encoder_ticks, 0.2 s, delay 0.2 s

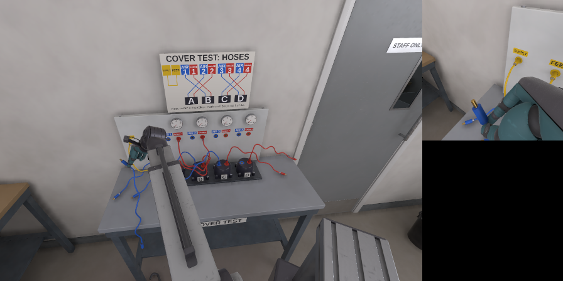R joints 42 101 60 29 -70 10, 590 -315 1125, 27 51 -82, 75 -64 -15, 0, tips 17 45 123, 16 61 122, 6 34 73, -8 29 63, -16 29 72. Torso joints 699. Base. Head -64 35. Camera -8 90 1696, 35 -74 -58, -90 -43 0
2524,3192,60,2377,1249,2165,0,17,45,123,16,61,122,6,34,73,-8,29,63,-16,29,72,699,0,0,2048,1316,2449

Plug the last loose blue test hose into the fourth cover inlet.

2572,3258,60,2378,1172,2183,0,18,65,113,19,44,117,7,33,71,-8,29,62,-14,29,71,699,0,0,2048,1316,2449
